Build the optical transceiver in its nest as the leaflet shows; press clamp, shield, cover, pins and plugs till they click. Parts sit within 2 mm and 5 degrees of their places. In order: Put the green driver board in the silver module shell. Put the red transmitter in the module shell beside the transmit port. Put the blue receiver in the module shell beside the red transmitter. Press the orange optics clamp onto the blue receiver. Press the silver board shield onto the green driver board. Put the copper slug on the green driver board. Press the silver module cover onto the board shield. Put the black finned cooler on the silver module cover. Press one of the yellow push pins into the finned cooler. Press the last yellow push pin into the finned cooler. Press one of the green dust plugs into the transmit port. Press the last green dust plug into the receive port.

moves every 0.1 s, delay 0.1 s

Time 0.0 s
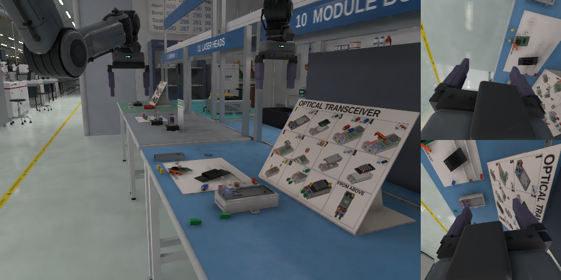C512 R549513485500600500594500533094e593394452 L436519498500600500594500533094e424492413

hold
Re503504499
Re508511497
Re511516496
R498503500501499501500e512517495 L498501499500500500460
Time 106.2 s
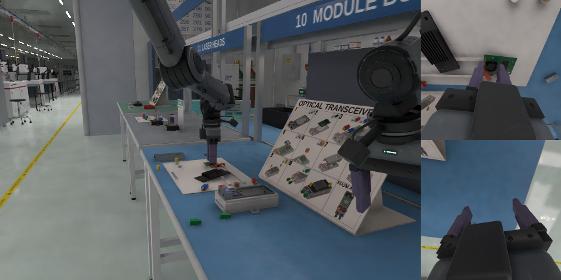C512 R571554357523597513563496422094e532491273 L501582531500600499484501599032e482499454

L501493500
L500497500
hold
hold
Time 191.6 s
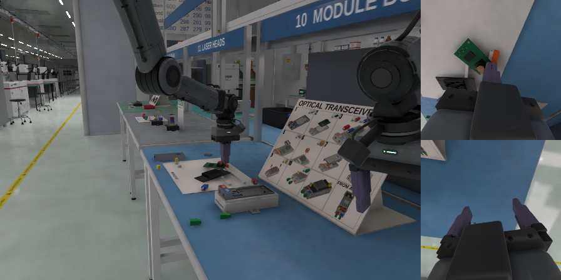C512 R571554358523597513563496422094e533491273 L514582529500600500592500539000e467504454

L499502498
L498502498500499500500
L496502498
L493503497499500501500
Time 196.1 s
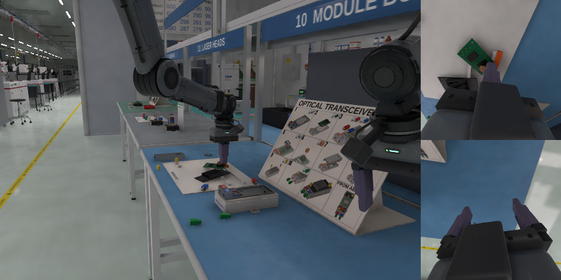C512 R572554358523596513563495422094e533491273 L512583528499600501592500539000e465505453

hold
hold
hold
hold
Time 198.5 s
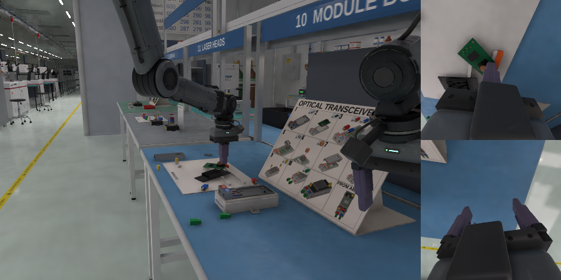C512 R572554358523596513563496422094e533491273 L512583527499600501592501539000e465505452

hold
hold
hold
hold
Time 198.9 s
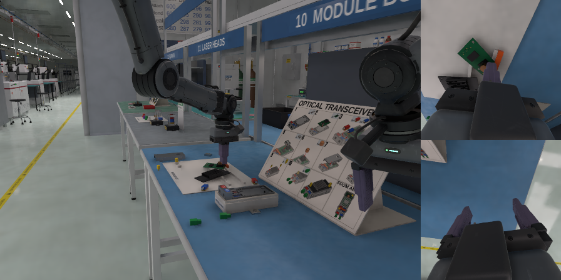C512 R572554358523596513563496422094e533491273 L512583527499600501592501539000e465505452

hold
hold
hold
hold
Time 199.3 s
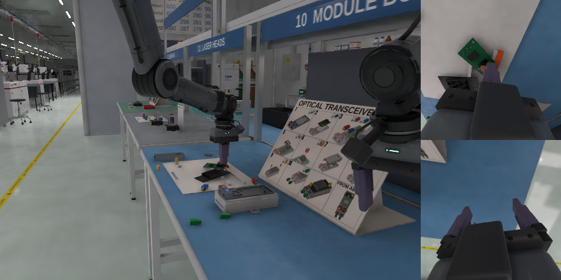C512 R572554358523596513563496422094e533491273 L512583527499600501592501539000e465505452

hold
hold
hold
L481513491
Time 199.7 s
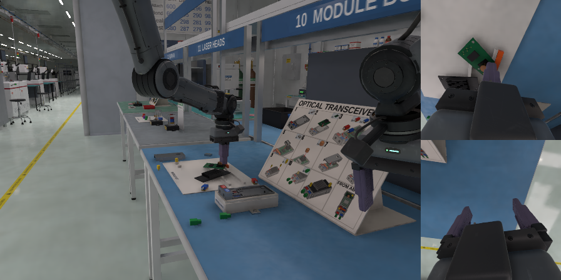C512 R572554358523596513563496422094e533491273 L512583527499600501592501539000e465505452

hold
hold
hold
hold
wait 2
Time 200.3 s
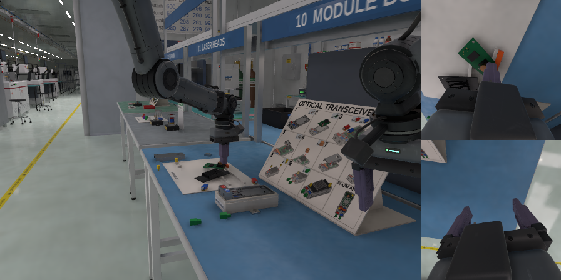C512 R572554358523596513563496422094e533491273 L512583527499600501592501539000e465505451

hold
hold
hold
hold
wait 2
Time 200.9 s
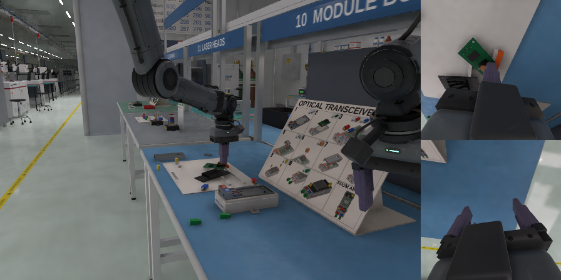C512 R572554358523596513563496422094e533491273 L512583527499600501592501539000e465505451

hold
hold
hold
hold
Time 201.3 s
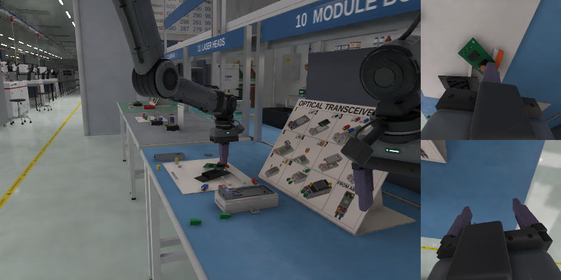C512 R572554358523596513563496422094e533491273 L512583527499600501592501539000e465505451

hold
hold
hold
hold
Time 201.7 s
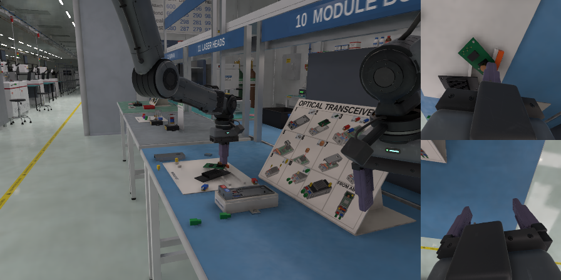C512 R572554358523596513563495422094e533491273 L512583527499600501592501539000e465505451

hold
hold
hold
hold
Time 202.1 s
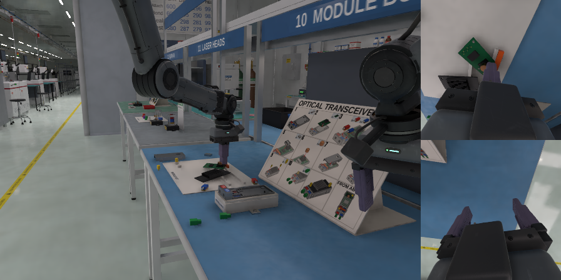C512 R572554358523596513563496422094e533491273 L512583527499600501592501539000e465505451

hold
hold
hold
hold
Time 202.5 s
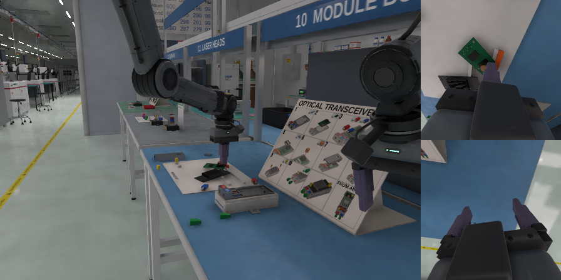C512 R572554358523596513563496422094e533491273 L512583527499600501592501539000e465505451

hold
hold
hold
hold
hold
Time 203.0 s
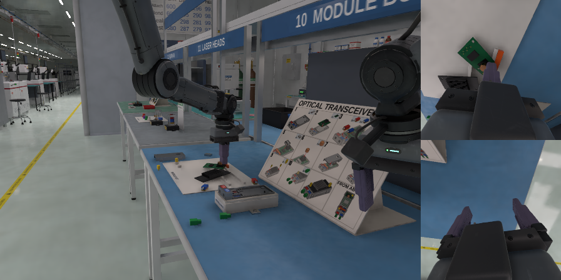C512 R572554358523596513563495422094e533491273 L512583527499600501592501539000e465505451

hold
hold
hold
hold
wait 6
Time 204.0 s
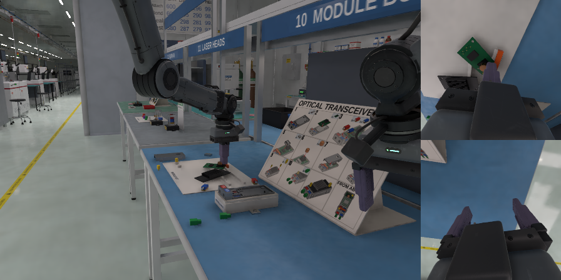C512 R572554358523596513563496422094e533491273 L513583527499600501592500539000e465505451

hold
hold
hold
hold
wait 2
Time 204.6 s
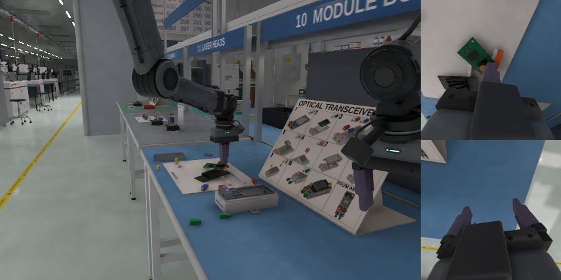C512 R572554358523596513563496422094e533491273 L513583527499600501592500539000e465505451

hold
hold
hold
hold
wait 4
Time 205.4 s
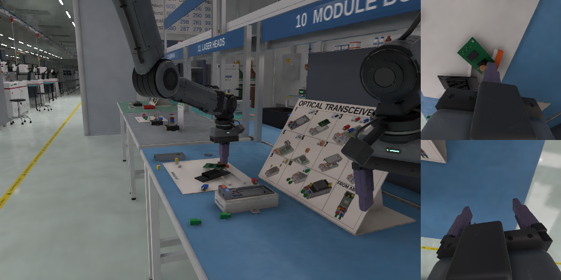C512 R572554358523596513563496422094e533491273 L512583527499600501592500539000e465505451

hold
hold
hold
hold
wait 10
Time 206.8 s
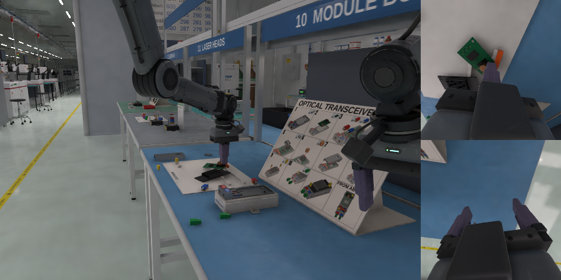C512 R572554358523596513563496422094e533491273 L512583527499600501592500539000e465505451

hold
hold
hold
hold
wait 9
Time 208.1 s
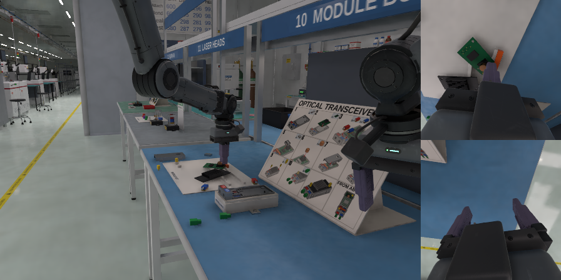C512 R572554358523596513563496422094e533491273 L512583527499600501592500539000e465505451

hold
hold
hold
hold
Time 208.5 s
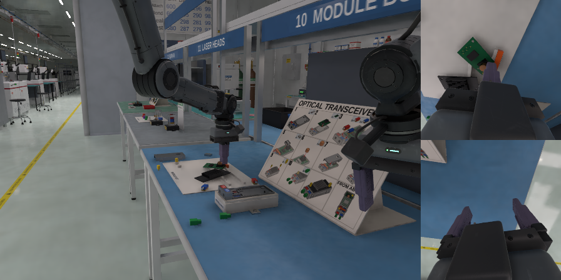C512 R572554358523596513563496422094e533491273 L512583527499600501592500539000e465505451

hold
hold
hold
hold
hold
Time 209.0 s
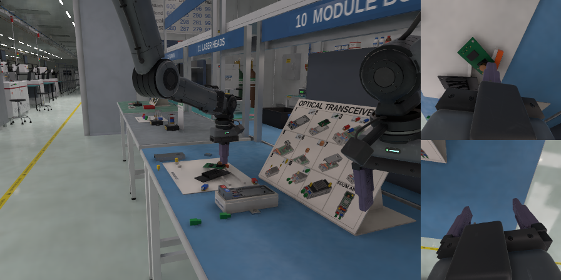C512 R572554358523596513563496422094e533491273 L512583527499600501592500539000e465505451

hold
hold
hold
hold
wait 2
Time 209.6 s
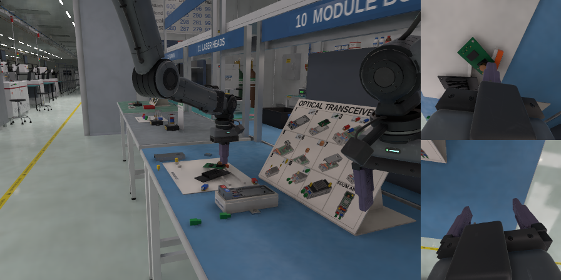C512 R572554358523596513563496422094e533491273 L512583527499600501592500539000e465505451

hold
hold
hold
hold
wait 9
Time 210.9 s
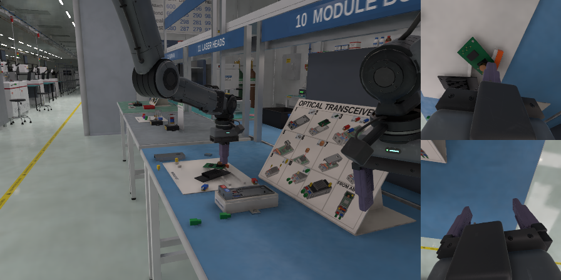C512 R572554358523596513563496422094e533491273 L512583527499600501592500539000e465505451

hold
hold
hold
hold
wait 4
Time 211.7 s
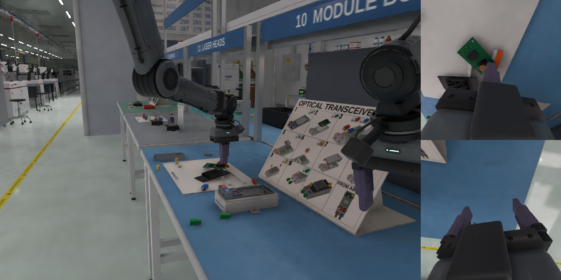C512 R572554358523596513563496422094e533491273 L512583527499600501592500539000e465505452

hold
hold
hold
hold
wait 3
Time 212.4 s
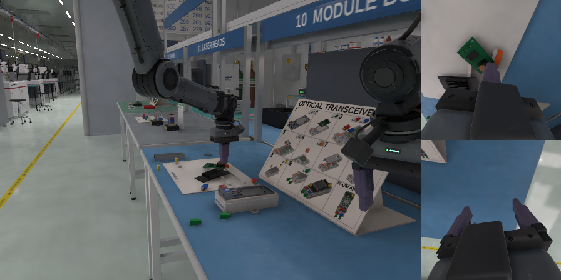C512 R572554358523596513563496422094e533491273 L512583527499600501592500539000e465505452

hold
hold
hold
L480513490
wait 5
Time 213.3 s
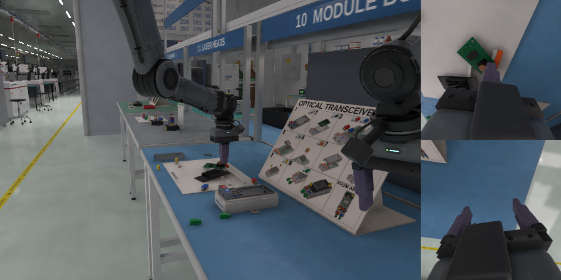C512 R572554358523596513563496422094e533491273 L513583527499600501592500539000e465505452

hold
hold
hold
hold
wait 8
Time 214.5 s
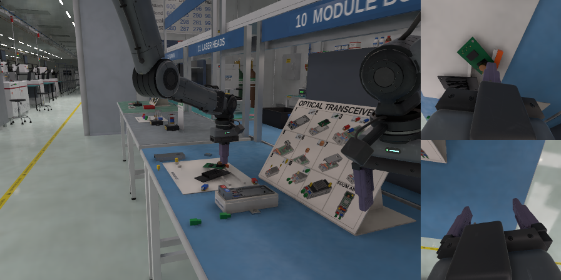C512 R572554358523596513563496422094e533491273 L512583527499600501592500539000e465505452

hold
hold
hold
hold
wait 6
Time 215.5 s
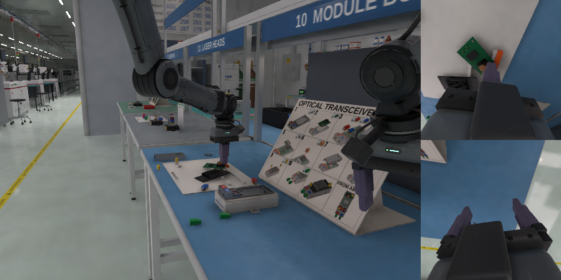C512 R572554358523596513563496422094e533491273 L512583527499600501592500539000e465505452

hold
hold
hold
hold
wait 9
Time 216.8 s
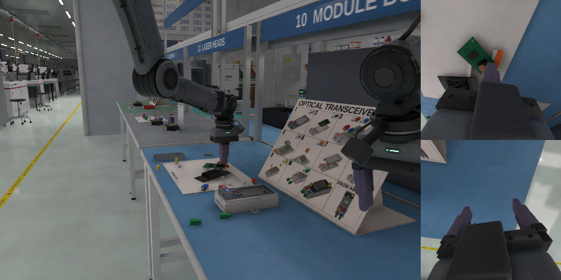C512 R572554358523596513563496422094e533491273 L512583527499600501592501539000e465505452

hold
hold
hold
hold
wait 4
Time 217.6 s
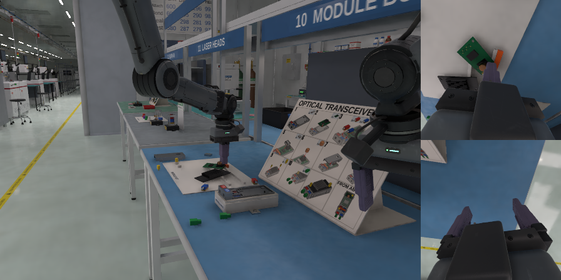C512 R572554358523596513563496422094e533491273 L512583527499600501592501539000e465505452

hold
hold
hold
hold
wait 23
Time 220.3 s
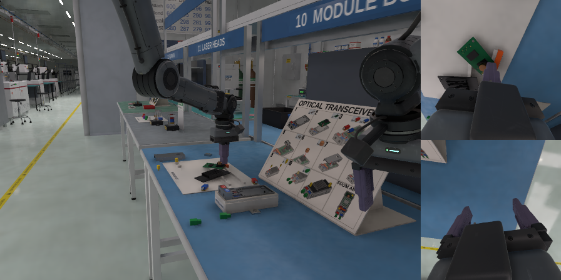C512 R572554358523596513563496422094e533491273 L512583527499600501592501539000e465505452

hold
hold
hold
hold
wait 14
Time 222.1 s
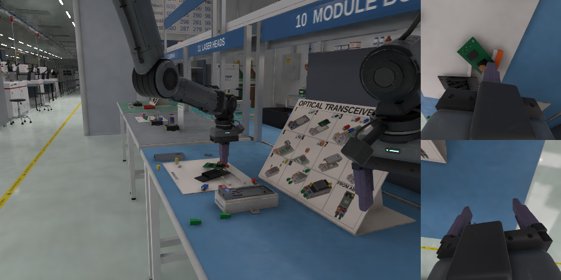C512 R572554358523596513563496422094e533491273 L512583527499600501592501539000e465505451

hold
hold
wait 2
L480513490
L479514489
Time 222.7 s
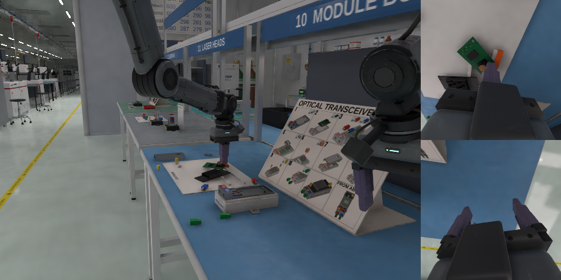C512 R572554358523596513563496422094e533491273 L512583527499600501592501539000e465505451

L478514488
hold
L477514488
L477514488496499506500
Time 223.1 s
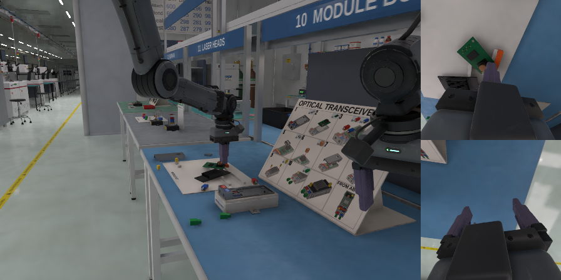C512 R572554358523596513563496422094e533491273 L512583527499600502592500539000e464506451

hold
hold
hold
L478515488
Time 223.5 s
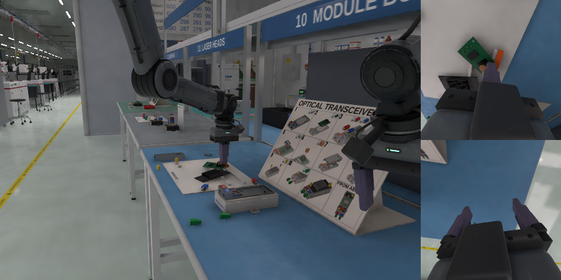C512 R572554358523596513563496422094e533491273 L512582527499600502592501539000e464505451

hold
hold
hold
hold
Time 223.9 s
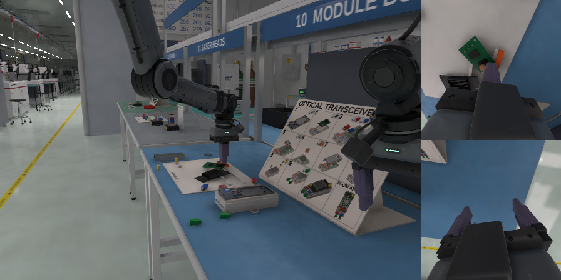C512 R572554358523596513563496422094e533491273 L512582527498600501592501539000e464505451

hold
hold
hold
hold
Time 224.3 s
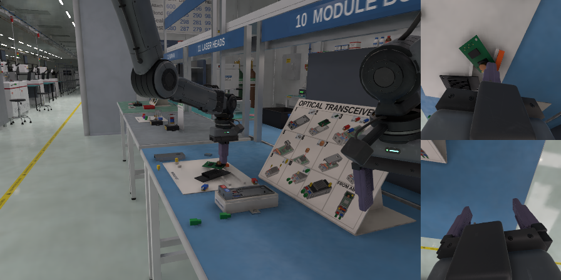C512 R572554358523596513563496422094e533491273 L512582526498600501592501539000e464505451

hold
hold
hold
hold
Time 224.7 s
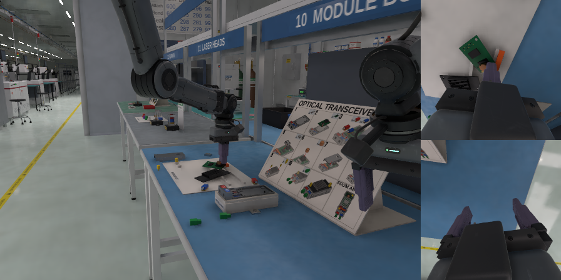C512 R572554358523596513563496422094e533491273 L512582526498600501592502539000e464505451

hold
hold
hold
L480516489497499504500
hold
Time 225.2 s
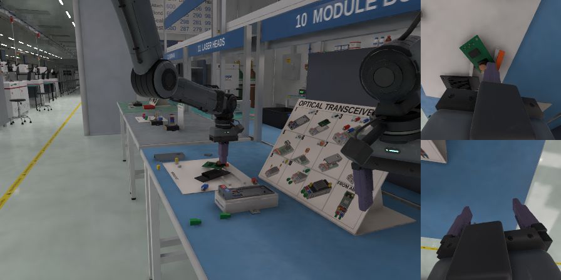C512 R572554358523596513563496422094e533491273 L512582526498600501592501539000e464506451

hold
hold
hold
hold
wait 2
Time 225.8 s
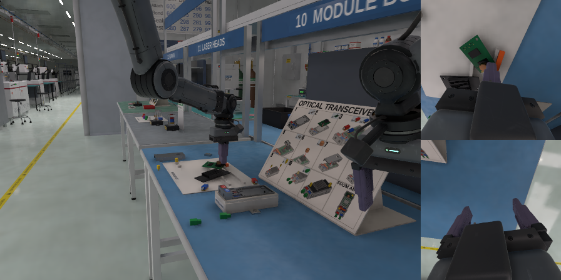C512 R572554358523596513563496422094e533491273 L512582526498600501592501539000e464506451

hold
hold
hold
hold
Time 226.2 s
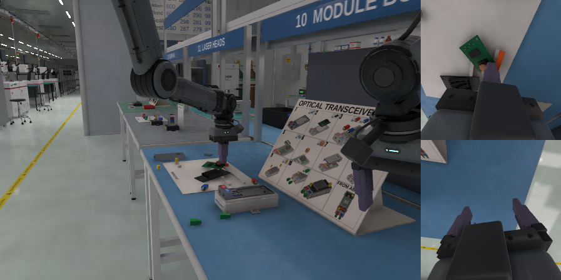C512 R572554358523596513563496422094e533491273 L511582526498600501592501539000e464506451

hold
hold
hold
hold
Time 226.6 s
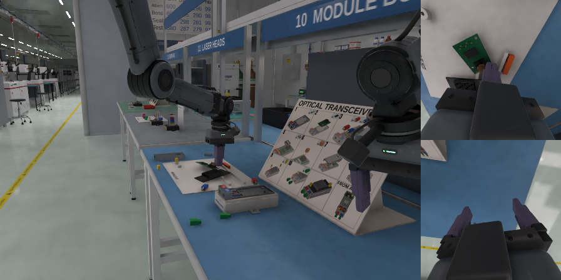C512 R571554358523596513563496423094e533491273 L507584525495600499592505539000e463506451

L497507496
L498505497
L499502498
L501499499
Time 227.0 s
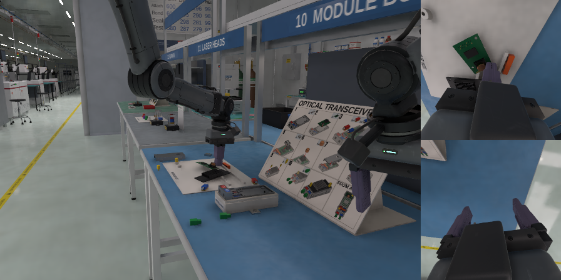C512 R571554358523597513563496422094e533491273 L507584525494600499592506539000e463506452

L502494500500498499500
L502489501500496499500
L501488501501494498500
L499489501501492498500
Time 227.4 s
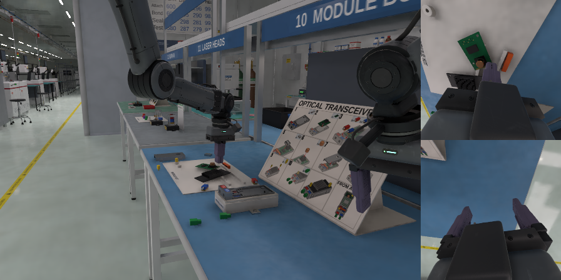C512 R571554357523597513563496422094e533491273 L508581525496600499590505543000e464506451

L495493500501492498500
L493497501501492498528
L492499500501494498500
L494499499500496499500
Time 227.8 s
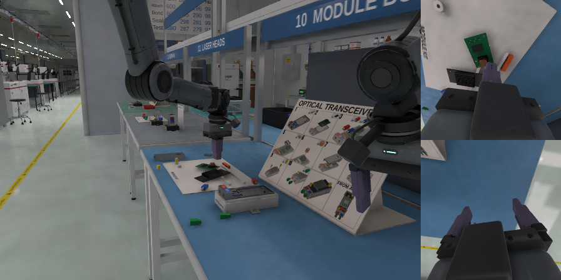C512 R571554358523597513563496422094e533491273 L505578525499600500584500554000e462507447

L496500500
L498500501500499500500
hold
hold
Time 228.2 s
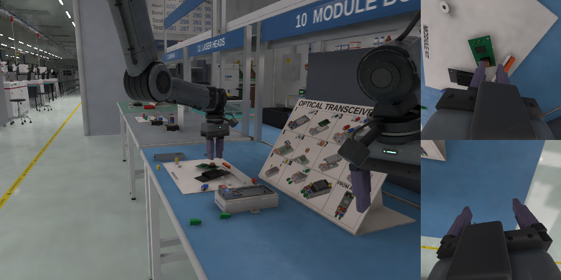C512 R571554358523597513563496422094e533491273 L504578525500600500583500556028e462507446

hold
L497502498
L495504496
L494508495
L495511496
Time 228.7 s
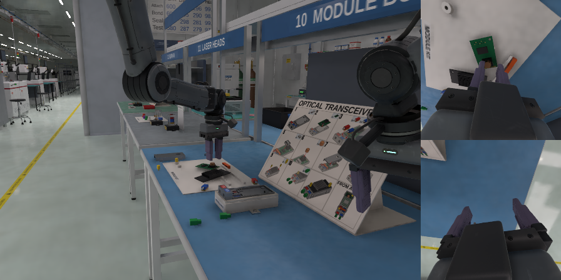C512 R571554357523597513563496422094e533491273 L503579524500600500583500556028e461508445

L497510498
L499507499
L501503500501500499500
hold
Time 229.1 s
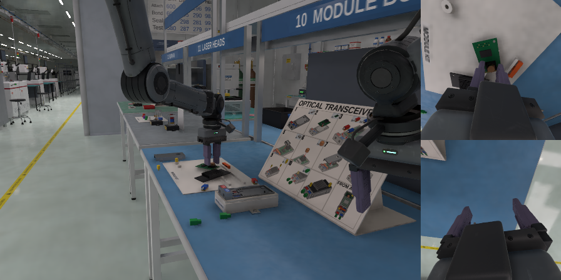C512 R571554357523597513563496422094e533491273 L502583523500600500583500556028e461508444

L500500499500500500500
L500500500500500500472
hold
hold
hold
